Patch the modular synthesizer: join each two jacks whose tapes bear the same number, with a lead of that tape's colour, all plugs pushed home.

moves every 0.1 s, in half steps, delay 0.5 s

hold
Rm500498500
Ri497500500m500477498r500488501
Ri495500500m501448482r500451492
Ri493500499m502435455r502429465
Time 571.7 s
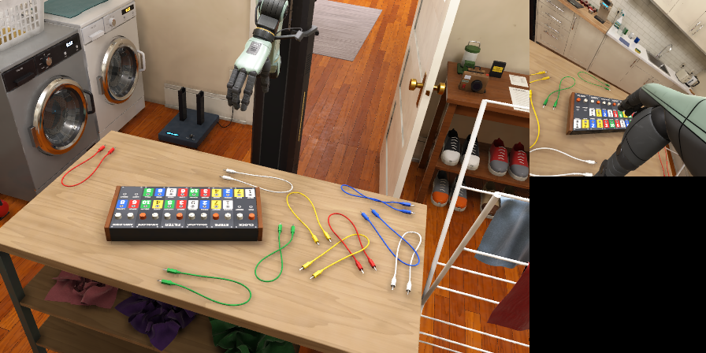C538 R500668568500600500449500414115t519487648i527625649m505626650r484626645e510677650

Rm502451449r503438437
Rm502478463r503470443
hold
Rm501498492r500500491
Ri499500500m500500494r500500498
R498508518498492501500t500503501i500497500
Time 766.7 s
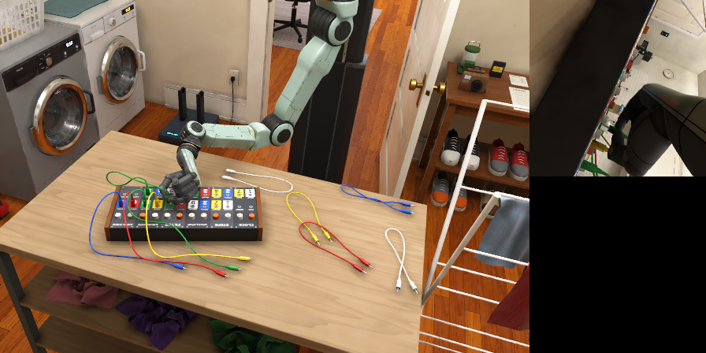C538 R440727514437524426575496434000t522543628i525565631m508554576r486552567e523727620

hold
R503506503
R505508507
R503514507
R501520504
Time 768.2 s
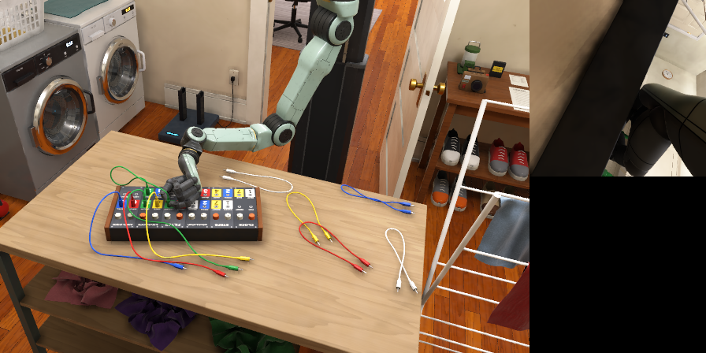C538 R440732515437523426575496434000t520543628i525566631m508554576r486552567e524728621

hold
hold
R500510500t503514493i503485491
R500500500500500500500t500501499i500498499
R498498501t500499500i500501500
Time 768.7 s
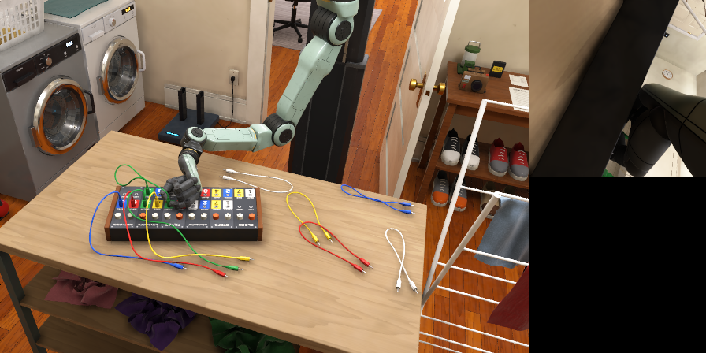C538 R440732515437523426575496434000t520543628i525566631m508554576r486552567e524728621

hold
Rt500499500
Rt500499500i500500499
Rt500495500i500504500
Rt501490502i499510499m500499506r500498505
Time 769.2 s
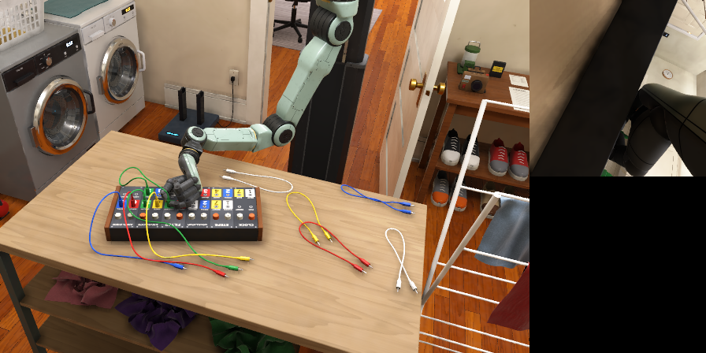C538 R440732515437523426575496434000t521543628i525566632m508554576r486552567e524728621

Rt501489502i498514499m500498509r500499506
Rt502495500i499509499m500498509r500499506
R502500499t501500499i500503500m499500507r500499507
Ri500498500m499501505r500499506
Rt500502500r500499505
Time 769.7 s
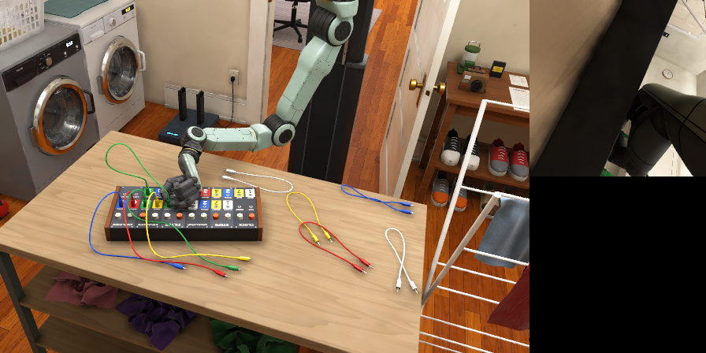C538 R440732515437523426575496434003t520539628i524570631m508554576r486552567e524728621

Rt500501500
Rr500499501
hold
hold
hold
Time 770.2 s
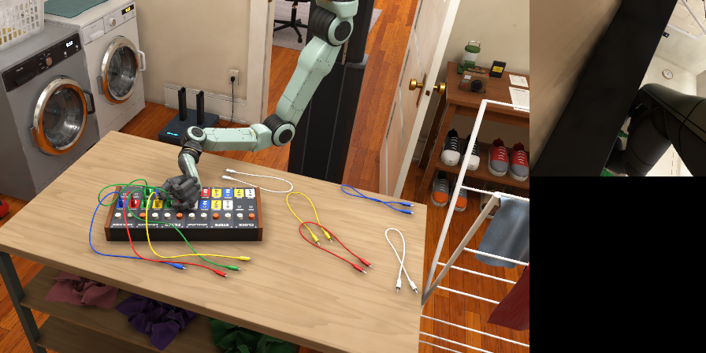C538 R440732515437523426575496434014t522533629i523579631m508552588r486549578e524728621

hold
hold
hold
hold
Rt500497500i500502500
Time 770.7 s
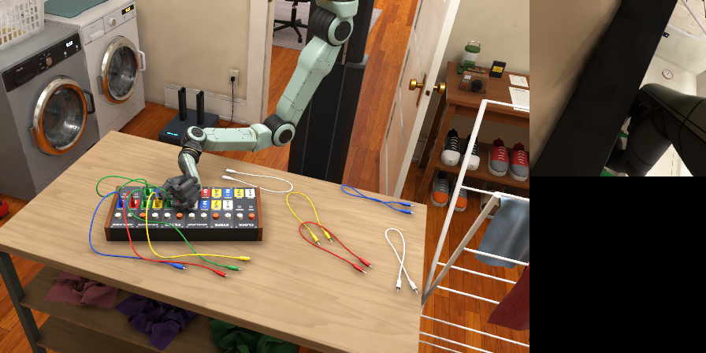C538 R440732515437523426575496434013t522534629i523579631m507552589r486548579e524728621

Rt500494500i499506500
Rt500491501i499509500
Rt499489503i498510503
Rt497489508i497511508
Rt496489513i498507511
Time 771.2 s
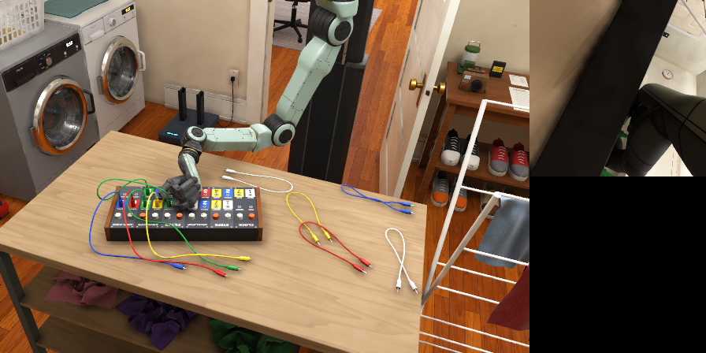C538 R440732515437523426575496434013t522534629i523579631m507552589r486548579e524728621

Rt498492512i498507511
Rt498497506
hold
hold
Rt501500500
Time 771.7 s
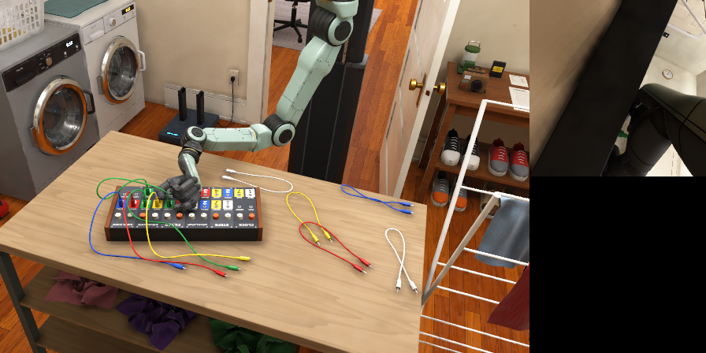C538 R440732515437523426575496434034t520520634i520593636m507553589r486548579e524728621

Rt502498501
R504496505
R520486524
R539474545
R551456557
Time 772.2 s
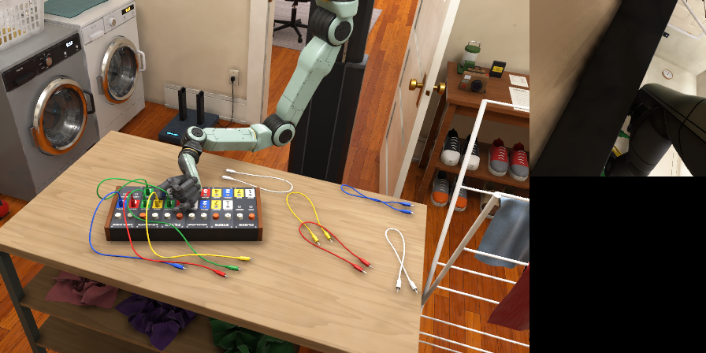C538 R440732515437523426575496434041t518515643i519598645m507553589r486548579e524728621

R549442554499500498500
R532442515502502488500
R512450471506504476500
R499468438509510462500
R494486425511516453500
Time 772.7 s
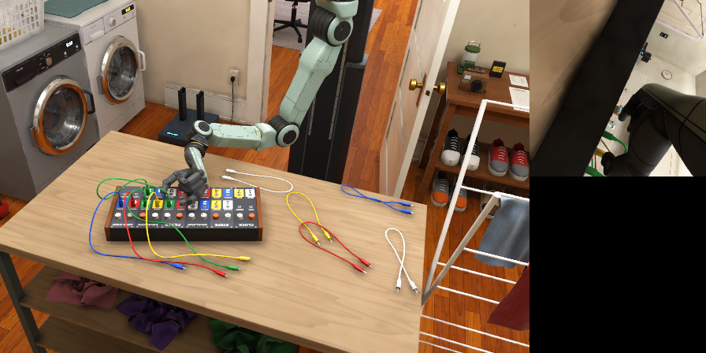C538 R446728522437523426575496434043t520513644i519598645m507553589r486548579e529731624

R493496428510522449500
R494500436509526447500
R495504439507528448500
R494506440507530448500
R492510443506534450500
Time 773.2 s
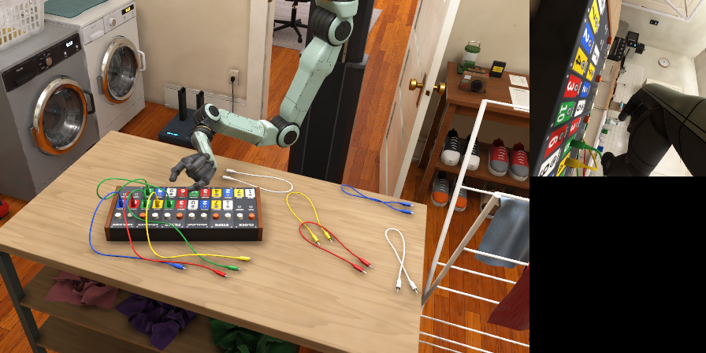C538 R451716518439541432569484429043t520513644i519598645m507553589r486548579e529730623

R492512443505536453500
R493514445505536453500
R492516443505536453500
R492522441506538455500
R492526441506538457500
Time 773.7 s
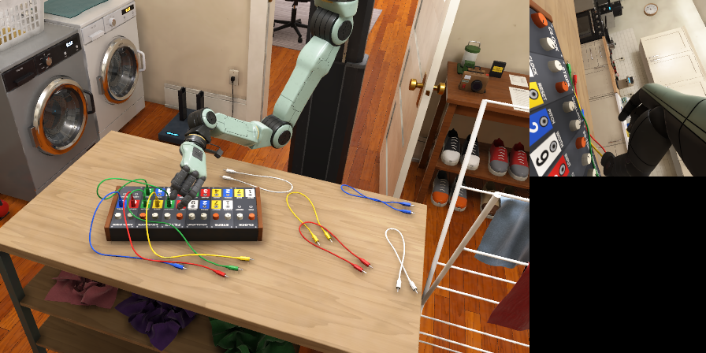C538 R450718503451570448539465415043t520513644i519598645m507553589r486548579e521723608

R493526445507536463500
R493526449507530469500
R494520464507520480500
R496512480504512488500
R500506494502506495500
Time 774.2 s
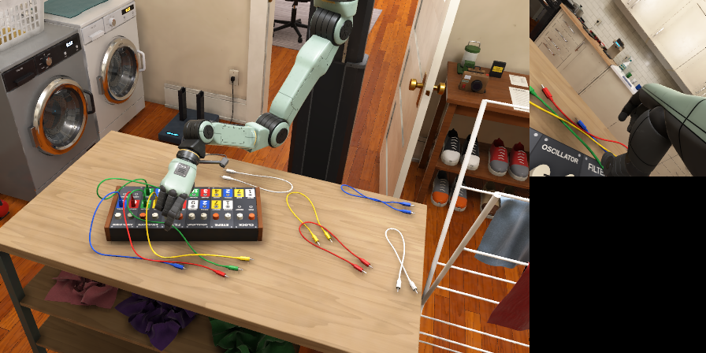C538 R449724486476592468485464408043t520513644i519598645m507553589r486548579e516713595

hold
hold
hold
R499510492503502497500t500502497i501499497
R499518486505506491500t501506490i502495491
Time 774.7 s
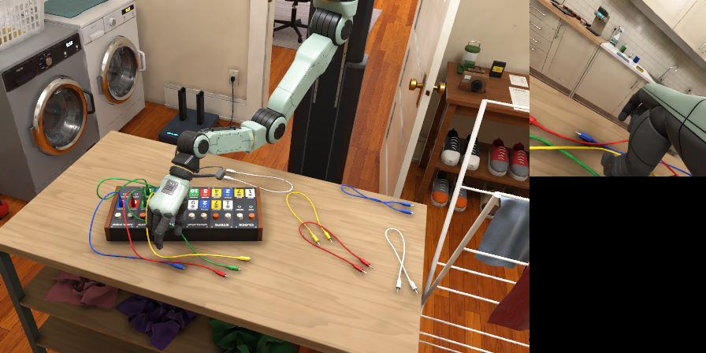C538 R448730476492597477460476412043t520513644i519598645m507553589r486548579e513702584

R498526479507508486500t502509485i503492486
R497530477509510486500t502510488i502491489
R498530484507508491500t502510494i502491494
R499530492t501510498i501490498
R499528498i500494499
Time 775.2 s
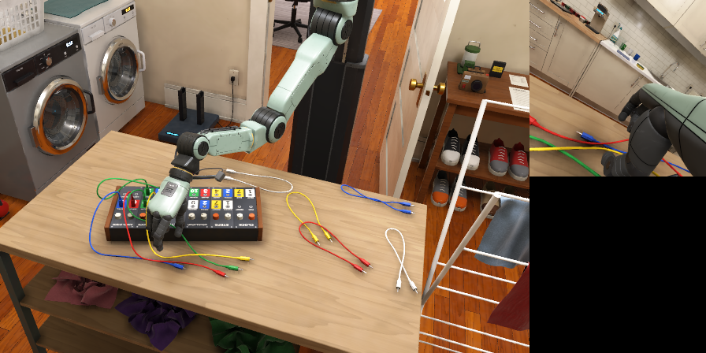C538 R448731475494597479458478412041t520515642i520597644m507553589r486548579e513701583

R500522500500500500500i500495500
R501514502t500501500
hold
R500500500t500501500i500499500
Rt500502499i501495498r500500499
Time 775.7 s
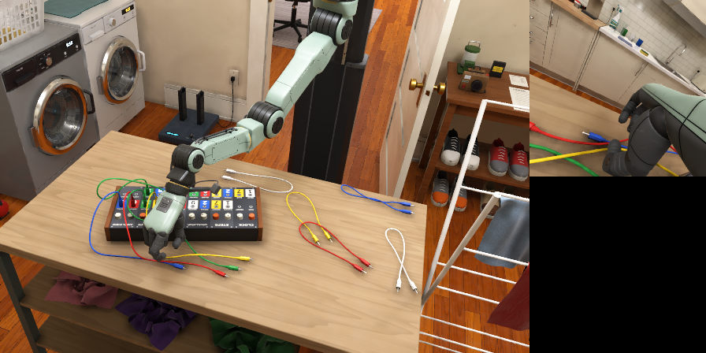C538 R448740472501599484451487414018t522530629i523582630m507553589r486548579e510693577

R501502497500504500500t500501500i500499500r500500501
R512514482500518500500t500502499i500497499r500501500
R522528470500532500500t500500501i500502501r500500501
R520530475500526500500
R509524490
R500520500
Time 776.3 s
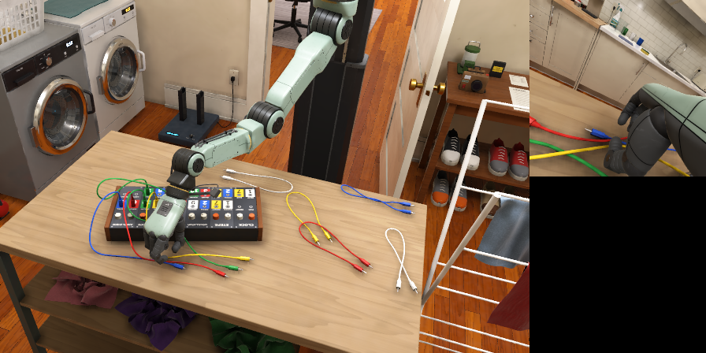C538 R448742472501599485451487414013t522534629i523579630m507553589r486548579e510693577

R499520503t500499500
R500522500
Rt499498502
Rt498498503
Rt498497504
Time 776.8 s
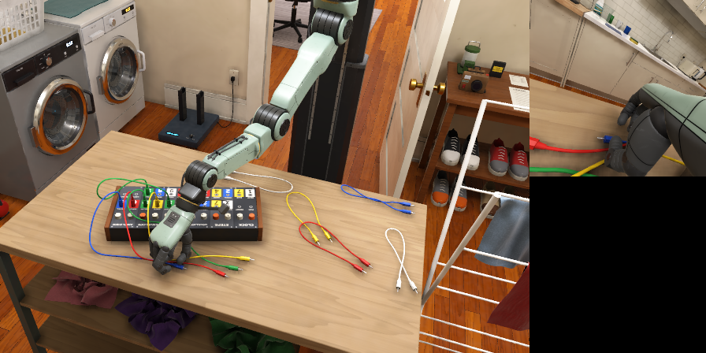C538 R451748467499599484437487423012t522535628i524579631m507553589r486548580e515692573

R499518503t498496505
Rt498495505
hold
Rt498494505
hold
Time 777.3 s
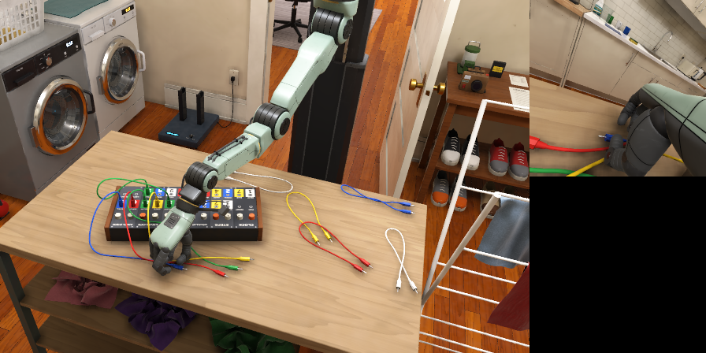C538 R451749467499599484437487423010t523536626i524579631m507553589r486548580e515692573

R501522502t499494505
hold
R501522502t499494505
R500518500
R497514497
